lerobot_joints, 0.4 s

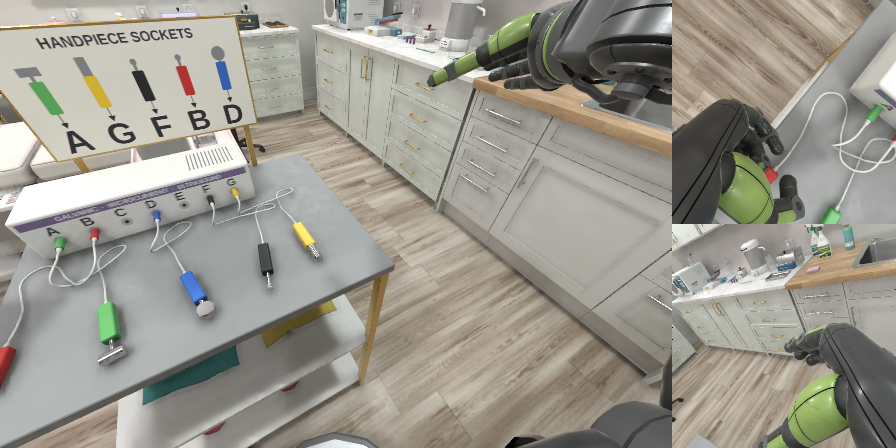R joints 130 67 -83 133 -119 98 -41, 443 -273 1217, 80 32 -50, 42 -90 9, 96, tips 15 -12 123, 21 106 124, 4 106 125, -13 107 122, -28 104 102. L joints 57 78 -24 82 85 -106 90, 437 504 1017, 21 -70 -68, -18 -72 67, 12, tips 17 -28 107, 18 -65 108, 6 -44 74, -10 -41 66, -21 -39 60. Torso joints 333. Base. Camera 101 -18 1306, 70 -17 -69, -23 -97 0
{"right_j1.pos": 130.0, "right_j2.pos": 67.2, "right_j3.pos": -83.4, "right_j4.pos": 132.7, "right_j5.pos": -118.5, "right_j6.pos": 98.1, "right_j7.pos": -40.6, "right_grip.pos": 100, "right_thumb_x.pos": 14.9, "right_thumb_y.pos": -12.0, "right_thumb_z.pos": 123.1, "right_index_x.pos": 21.1, "right_index_y.pos": 105.7, "right_index_z.pos": 124.2, "right_middle_x.pos": 3.9, "right_middle_y.pos": 106.3, "right_middle_z.pos": 125.3, "right_ring_x.pos": -12.6, "right_ring_y.pos": 106.7, "right_ring_z.pos": 121.6, "right_little_x.pos": -28.2, "right_little_y.pos": 104.4, "right_little_z.pos": 102.2, "left_j1.pos": 57.2, "left_j2.pos": 77.7, "left_j3.pos": -23.6, "left_j4.pos": 81.7, "left_j5.pos": 85.3, "left_j6.pos": -106.3, "left_j7.pos": 89.7, "left_grip.pos": 12, "left_thumb_x.pos": 17.4, "left_thumb_y.pos": -28.1, "left_thumb_z.pos": 106.7, "left_index_x.pos": 17.8, "left_index_y.pos": -65.5, "left_index_z.pos": 107.5, "left_middle_x.pos": 6.5, "left_middle_y.pos": -43.8, "left_middle_z.pos": 74.0, "left_ring_x.pos": -9.8, "left_ring_y.pos": -40.5, "left_ring_z.pos": 66.2, "left_little_x.pos": -21.3, "left_little_y.pos": -38.9, "left_little_z.pos": 59.6, "t1.pos": 332.5, "forward.pos": 0.0, "left.pos": 0.0, "turn_left.pos": 0.0}

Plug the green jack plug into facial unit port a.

{"done": true}
